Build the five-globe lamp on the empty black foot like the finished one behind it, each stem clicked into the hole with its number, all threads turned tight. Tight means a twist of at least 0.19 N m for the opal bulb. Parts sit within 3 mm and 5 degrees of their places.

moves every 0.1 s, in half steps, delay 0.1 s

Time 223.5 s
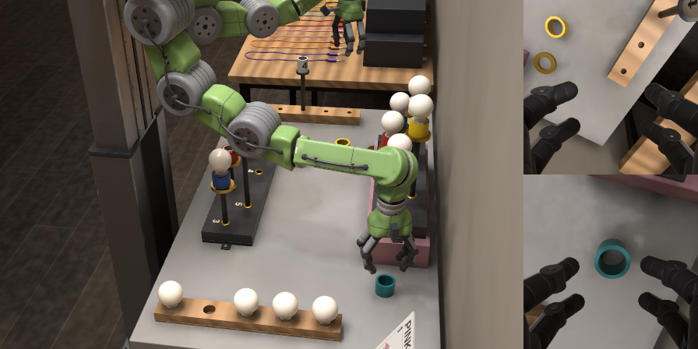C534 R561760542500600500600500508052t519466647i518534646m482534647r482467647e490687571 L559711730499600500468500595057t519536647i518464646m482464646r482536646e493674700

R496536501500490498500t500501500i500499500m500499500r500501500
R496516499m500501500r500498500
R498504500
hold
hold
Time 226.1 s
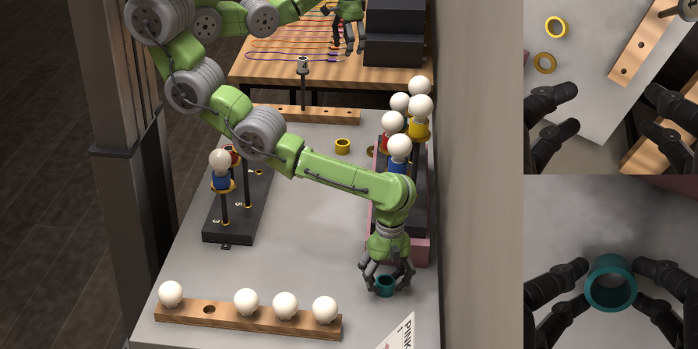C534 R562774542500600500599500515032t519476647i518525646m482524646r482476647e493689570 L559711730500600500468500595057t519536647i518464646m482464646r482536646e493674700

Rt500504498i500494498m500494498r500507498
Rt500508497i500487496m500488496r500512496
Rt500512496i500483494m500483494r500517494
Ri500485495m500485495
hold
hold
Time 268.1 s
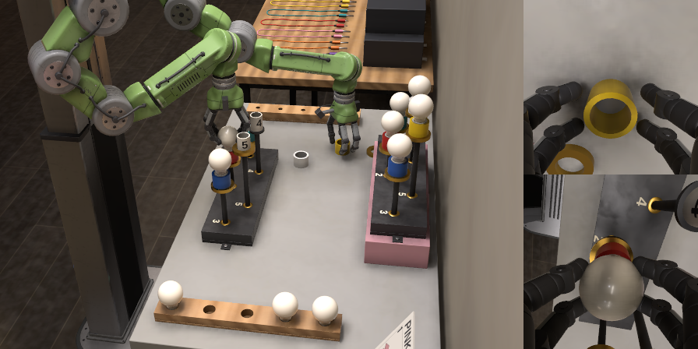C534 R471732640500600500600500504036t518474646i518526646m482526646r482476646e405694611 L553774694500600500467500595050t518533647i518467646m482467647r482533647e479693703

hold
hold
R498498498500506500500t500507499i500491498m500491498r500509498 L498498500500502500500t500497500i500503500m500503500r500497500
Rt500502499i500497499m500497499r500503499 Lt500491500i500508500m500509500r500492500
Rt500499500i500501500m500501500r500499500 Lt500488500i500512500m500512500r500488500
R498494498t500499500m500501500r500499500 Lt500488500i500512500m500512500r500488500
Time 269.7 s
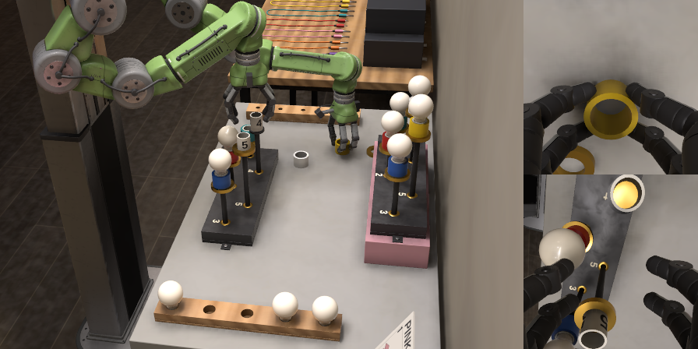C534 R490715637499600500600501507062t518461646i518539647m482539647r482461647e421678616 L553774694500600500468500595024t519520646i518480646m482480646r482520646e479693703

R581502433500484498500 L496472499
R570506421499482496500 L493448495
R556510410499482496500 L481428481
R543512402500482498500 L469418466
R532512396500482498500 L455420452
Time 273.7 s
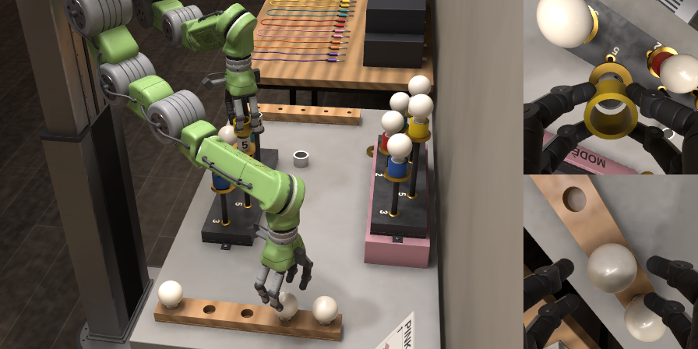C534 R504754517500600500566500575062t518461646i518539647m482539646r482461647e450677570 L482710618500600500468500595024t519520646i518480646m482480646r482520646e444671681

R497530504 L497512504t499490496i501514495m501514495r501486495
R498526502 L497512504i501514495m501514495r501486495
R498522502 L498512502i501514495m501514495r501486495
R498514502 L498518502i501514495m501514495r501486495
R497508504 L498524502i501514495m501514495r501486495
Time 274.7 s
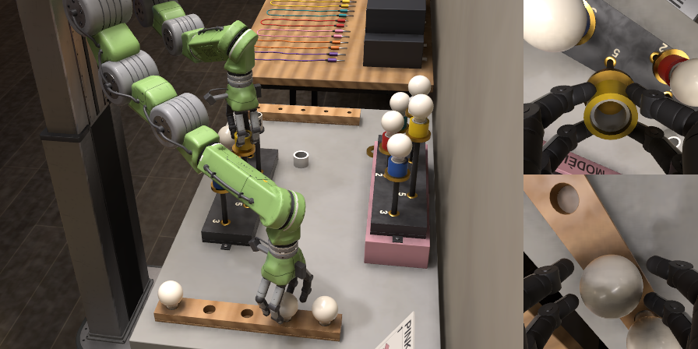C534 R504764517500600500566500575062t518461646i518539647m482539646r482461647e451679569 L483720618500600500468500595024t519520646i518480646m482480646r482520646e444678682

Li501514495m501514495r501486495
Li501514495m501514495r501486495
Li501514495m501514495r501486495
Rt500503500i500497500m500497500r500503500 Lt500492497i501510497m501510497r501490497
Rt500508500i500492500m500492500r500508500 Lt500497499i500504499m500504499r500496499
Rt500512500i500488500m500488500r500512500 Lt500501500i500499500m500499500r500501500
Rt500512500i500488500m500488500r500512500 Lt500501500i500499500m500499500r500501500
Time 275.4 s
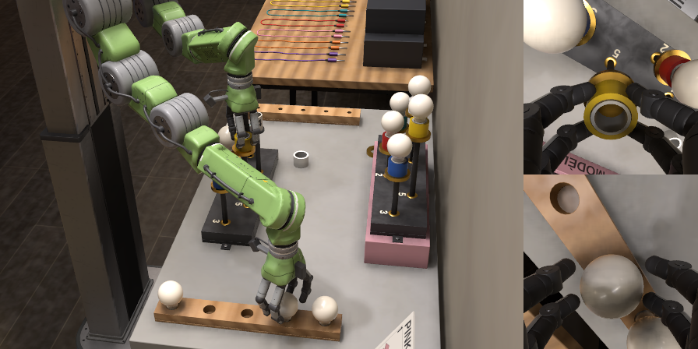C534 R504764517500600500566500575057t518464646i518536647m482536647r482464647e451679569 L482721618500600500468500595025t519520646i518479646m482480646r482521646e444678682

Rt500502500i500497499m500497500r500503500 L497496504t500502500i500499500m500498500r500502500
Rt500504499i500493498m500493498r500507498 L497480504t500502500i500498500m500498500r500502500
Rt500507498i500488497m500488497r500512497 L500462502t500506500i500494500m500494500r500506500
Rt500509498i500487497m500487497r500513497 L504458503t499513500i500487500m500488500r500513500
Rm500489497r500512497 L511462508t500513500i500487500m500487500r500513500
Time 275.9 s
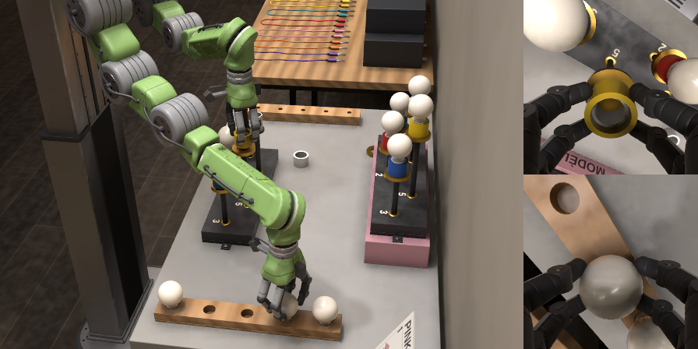C534 R504764517500600500566500575039t518473646i518528646m482527646r482472646e451679569 L483716618500600500468500595032t519524646i518476646m482476646r482524646e444675682

Rt500507498r500512497 L530470523i500491500r500509500
L550478539
L565494558
L569506573
L561520583
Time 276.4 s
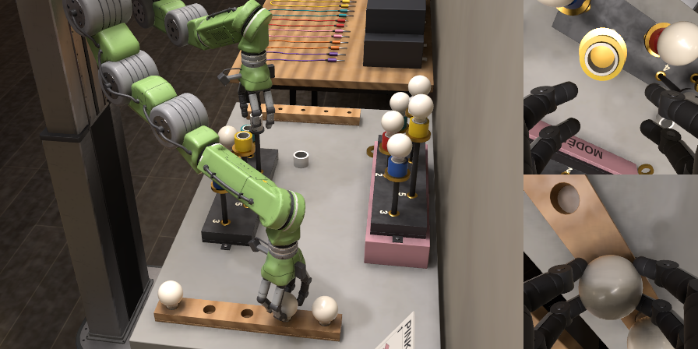C534 R504764517500600501566500575038t518473646i518527646m482526646r482473646e451679569 L493710625500600500468500595057t519537646i518464646m482464646r482536646e448671684

R497494504e502496498 L552526588e509534532
R497476504e500492502 L543532591
R498458502e497492504 L537538592e501520518
R498452502 L533540593e492526535
R497456506 L528542596e488532534
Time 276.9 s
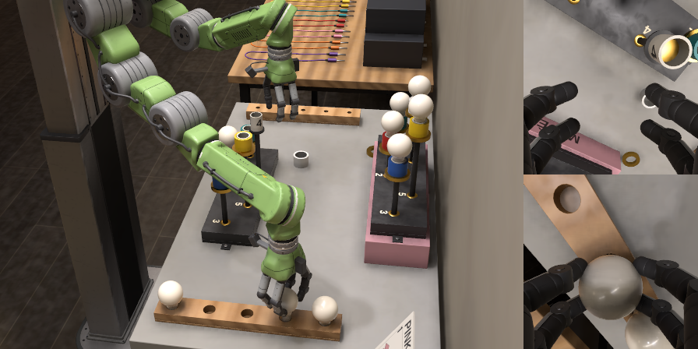C534 R504759517500600500566500575038t518473646i518527646m482526646r482473646e450678570 L508718649499600500468500595057t519537646i518463646m482463646r482536646e449678693

R502464525 L522544595e484526534
R506470548500496500500 L518542594e485524530
R510472575500482500500 L516544598
R512470595500466502500 L512546597
R515468604500452502500 L508544597
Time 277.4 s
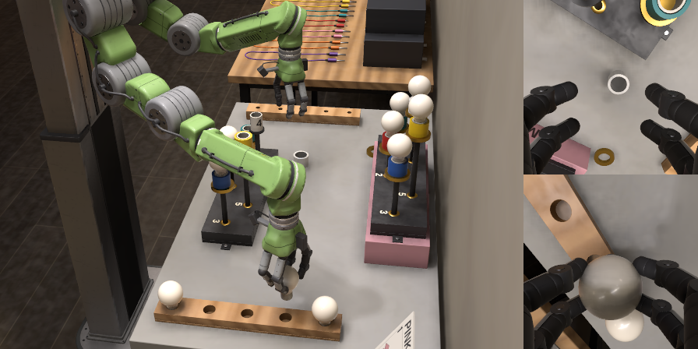C534 R505750526500600500561500579038t518473646i518527646m482526646r482473646e447678577 L514730674499600500468500595057t519537646i518463646m482463646r482536646e445686702

R512468608502442500500 L506544598
R512468608502434500500 L504542598
R512470608500428500500 L502542598
R510470607502422500500e484484546 L498540597
R508470607502416500500e485478542 L496538597e494526513
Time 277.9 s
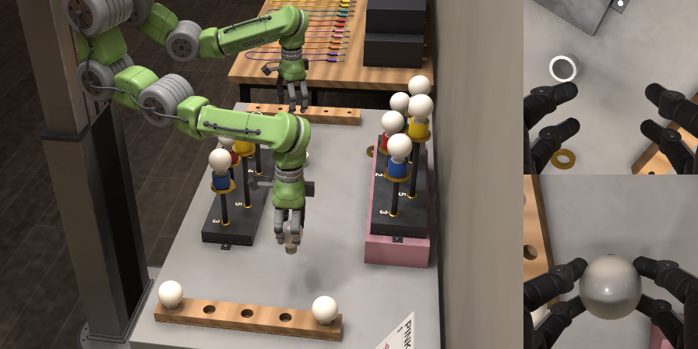C534 R509742555500600499511501599038t518473646i518527646m482526646r482473646e441679593 L516742701499600499468500595057t519537646i518463646m482463646r482536646e441693708

R508470607502412500500 L493538598e496528513
R506470605502410502500e490504537 L493536598e499514508
R506468605500406502500 L490532594
R506470607500402500500 L487526585
R502470606502402500500 L489518565
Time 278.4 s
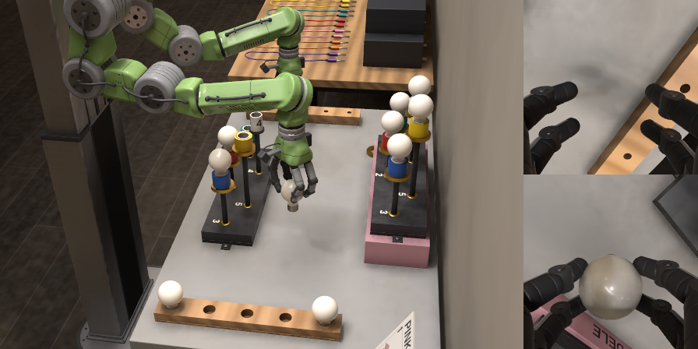C534 R511734583500600499434501575038t518473646i518527646m482526646r482473646e437676604 L514753727499600499468500595057t519537646i518463646m482463646r482537646e440698712

R500470606502400500500 L492512545
R498472605502400500500 L494506523
R498472605502400502500 Le502510500
R496470605502398500500
R494472605502398500500
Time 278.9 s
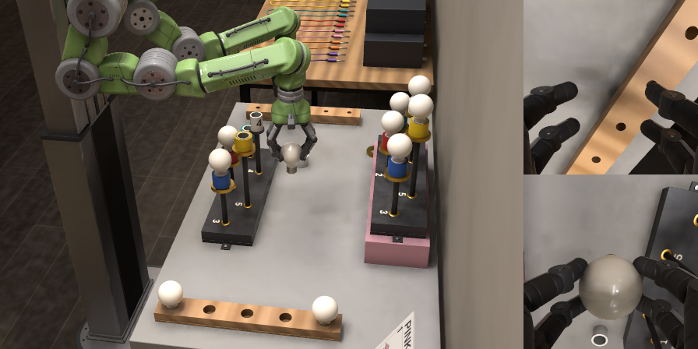C534 R512727610500600499400500500038t518473646i518527646m482526646r482473646e435672612 L513756738499600500468500595057t519537646i518463646m482463646r482537646e440700713

R490474606502400500500
R486474605502404500500 L498498500
R482474604502406500500
R478478604502408500500
R474482603502412500500
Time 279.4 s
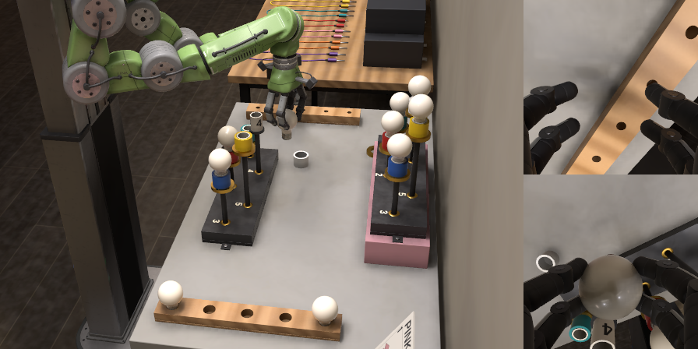C534 R509719642500600499448499415038t518473646i518527646m482526646r482473646e436670621 L513756738500600500468500595057t519537646i518463646m482463646r482537646e440701713

R467486600502416500500
R457494598502420500500
R448504593502426500500
R436520578502432500500
R427536561502438500500
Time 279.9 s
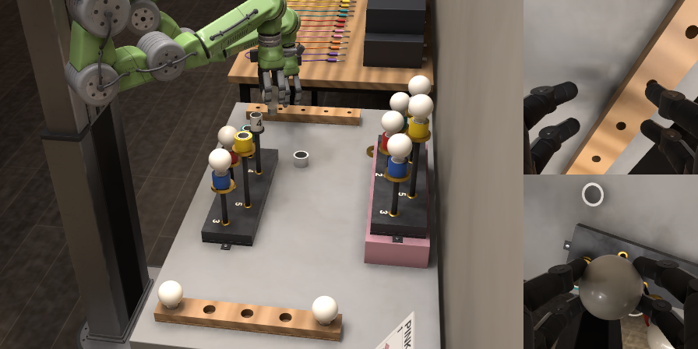C534 R500717669500600499523499403038t518473646i518527646m482526646r482473646e435668629 L513756738499600500468500595057t519537646i518463646m482463646r482537646e440701713

R431546537502450500500
R442550519502464500500
R462546506502476500500
R482534501502488500500
R494518499500496500500
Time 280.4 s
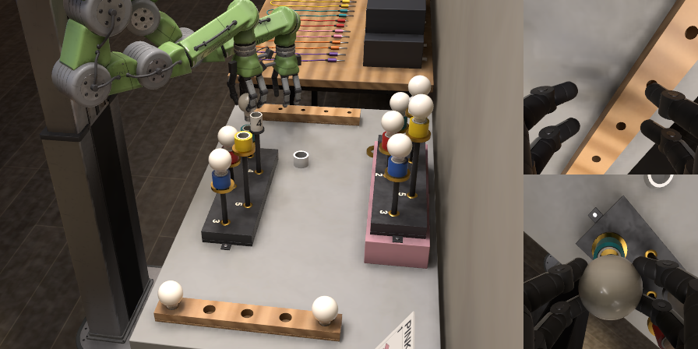C534 R484729679500600500561500421038t518473646i518527646m482526646r482473646e426675628 L513756738500600500468500595057t519537646i518463646m482463646r482537646e440700713

hold
hold
hold
hold
hold
R497498495 L498498498
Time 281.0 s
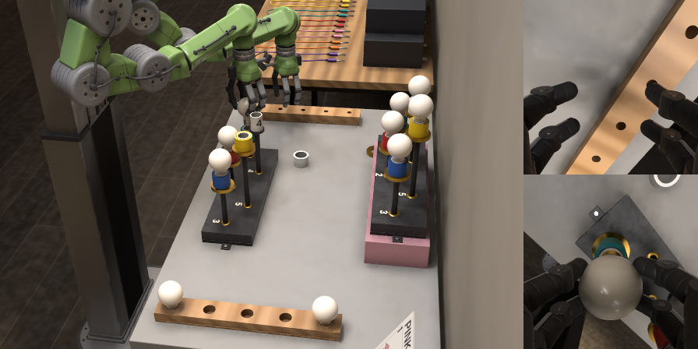C534 R483731679500600500563500422038t518473646i518527646m482526646r482473646e426676628 L513756738500600500468500595057t519537646i518463646m482463646r482537646e440700713

R497500495 L499498496
R499500496
L496498497
Rt500508498i501490498m501490498r501512497
hold
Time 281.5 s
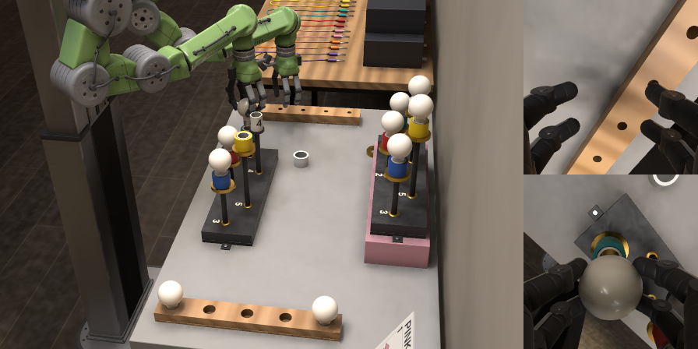C534 R483731679500600500563500422038t518473646i518527646m482526646r482473646e426676628 L513756738500600500468500595057t519537646i518463646m482463646r482537646e440700713

hold
R498500502i501489498m501490498r501512497
R498504502i501489497m501489497r501511497e502512502 Le500498500
R498510500e502516500
R496514499e500516500 L498498498e500500500
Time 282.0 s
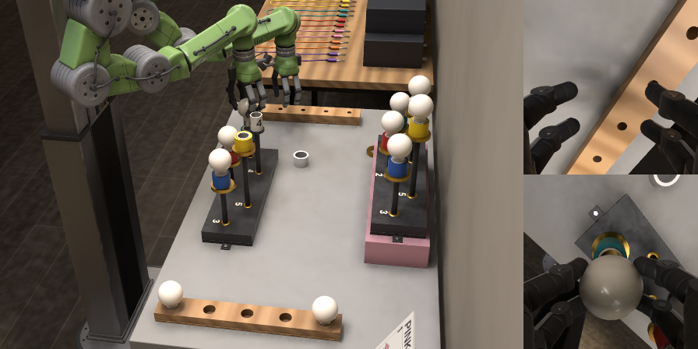C534 R483732679500600500563500422038t519474646i518527647m482527646r482473646e426677628 L513756738500600500468500595057t519537646i518463646m482463646r482537646e440700713

R496510499i501489498m501490498r501511497e500514500 Le500498500
R498510498i501489498m501490498r501511497e500514500 Le500496500
R498514498i501489498m501490498r501511497
R496516497t499507498i501489497m501489497r501511497
R498510500i501489497m501489497r501511497
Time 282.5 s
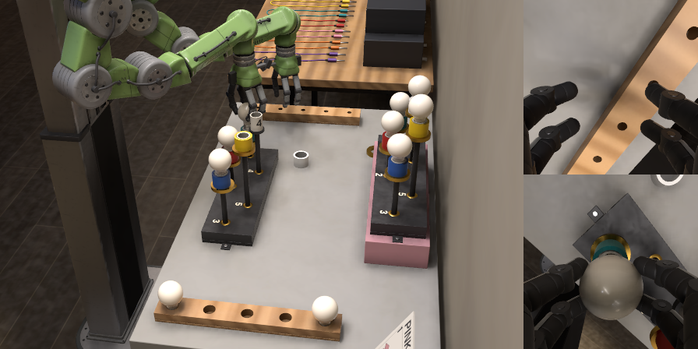C534 R483736679500600500563500422038t519474646i518527647m482527646r482474646e426681628 L513756737499600500468500595057t519537646i518463646m482463646r482537646e440700713

R498506500i501489497m501489497r501511497
Ri501489497m501489497r501511497
Ri501489497m501489497r501511497
Ri501489497m501489497r501511497
Ri501489497m501489497r501511497
R498500498500510500500i501489497m501489497r501511497
R498500498500536500500i501489497m501489497r501511497
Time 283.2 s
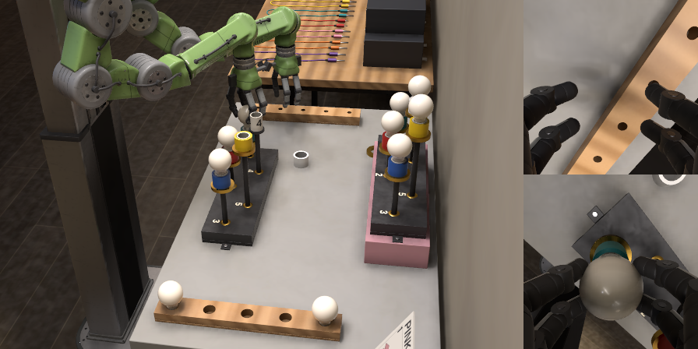C534 R483737679500600500563500422037t518474646i518527646m482527646r482474646e426681628 L513756737500600500468500595057t519537646i518463646m482463646r482537646e440700713

R498500498500564500500i501489497m501489497r501511497
R498500498500588500500i501489497m501489497r501511497
R498500500500604500500i501489497m501489497r501511497
R498500500500610500500i501490497m501489497r501511497
R496500497500608500500i501489497m501489497r501511497
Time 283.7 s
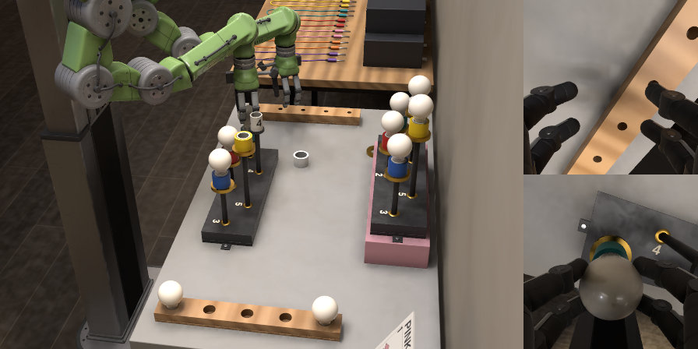C534 R483737679500600500503500400037t518474646i518527646m482527646r482474646e426685628 L513756737500600500468500595057t519537646i518463646m482463646r482537646e440700713

R496500497500608500500i501489497m501489497r501511497
R498500500500610500500i501489498m501489498r501511497
R498500500500610500500i501490498m501490498r501511497
R496500497500608500500i501489497m501489497r501511497
R496500499500608500500i501489497m501489497r501511497
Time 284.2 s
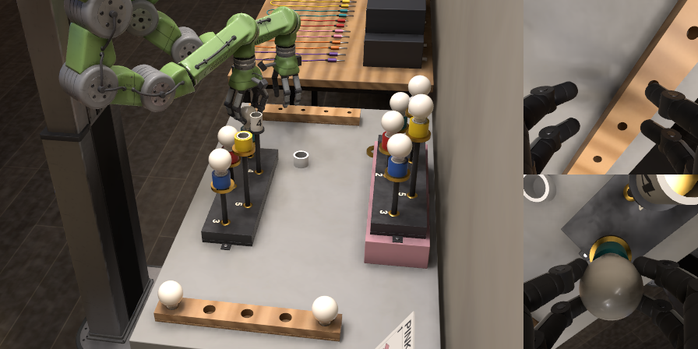C534 R484737679500600500416500445037t518474646i518527646m482527646r482474646e427690629 L513756737500600500468500595057t519537646i518463646m482463646r482537646e440700713

R498500500500608500500i501489497m501489497r501511497
R498500500500608500500i501490498m501490498r501511497
R496500499500610500500i501490498m501490498r501511497
R498500500500610500500i501490498m501490498r501511497
R498500500500608500500i501490497m501489497r501511497
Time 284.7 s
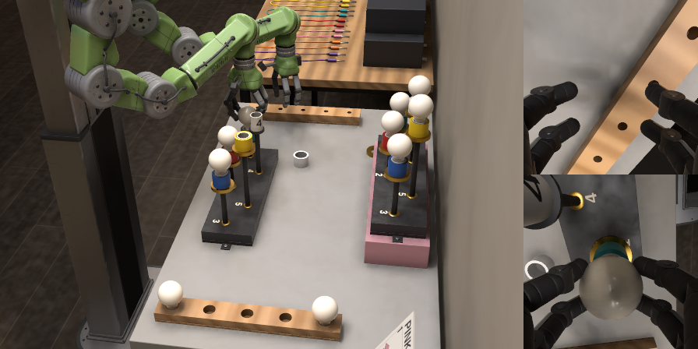C534 R483738679500600500410500543037t518474646i518527646m482527646r482474646e428695630 L513756737500600500468500595057t519537646i518463646m482463646r482537646e440700713

R498500500500608500500i501490497m501489497r501511497
R498500500500610500500i501489497m501489497r501511497
R498500500500610500500i501490498m501490498r501511497e502502500
R498498500502608500500i501490498m501490498r501511497e500492500 Le500506500
R496500497502608500500i501490498m501490498r501511497
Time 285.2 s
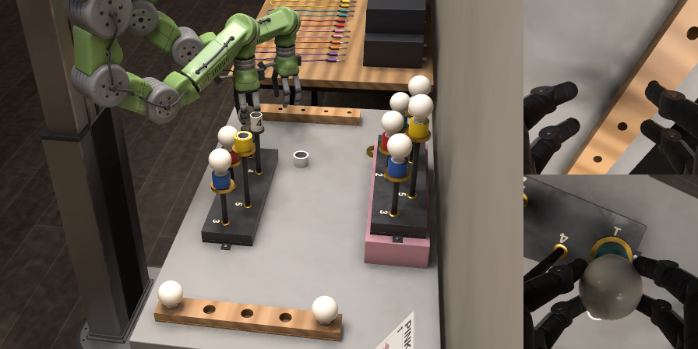C534 R483738679500600500490500599037t518474646i518527646m482526646r482473646e428698630 L513756737500600500468500595057t519537646i518463646m482463646r482537646e440699713

R498500500500610500500i501490498m501490498r501511497e500504500
R498500500500610500500i501490497m501489497r501511497
R498498500500608500500i501490497m501490497r501511497e502504500
R498498500500604500500i501490497m501490497r501511497e500502500
R498500500500594500500i501490497m501490497r501511497
